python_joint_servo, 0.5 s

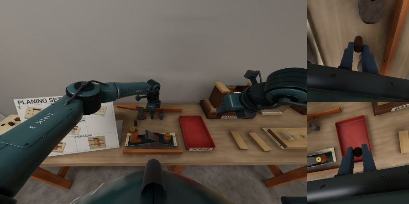R joints 103 79 -94 138 -107 79 -119, 404 -282 256, 50 0 -86, 0 -100 0, 17. L joints 84 0 -108 50 -83 73 -55, 559 5 61, 0 1 -100, 97 -25 0, 17. Torso joints 479. Base. Head 0 41. Camera 114 0 555, 75 0 -66, 0 -100 0
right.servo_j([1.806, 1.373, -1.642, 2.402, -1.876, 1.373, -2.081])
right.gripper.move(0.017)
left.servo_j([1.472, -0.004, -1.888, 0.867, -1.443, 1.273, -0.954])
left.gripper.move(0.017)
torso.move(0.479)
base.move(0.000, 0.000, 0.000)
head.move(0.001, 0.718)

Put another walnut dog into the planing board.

right.gripper.move(0.001)
left.servo_j([1.679, 0.167, -1.828, 1.213, -1.391, 1.391, -0.897])
left.gripper.move(0.000)
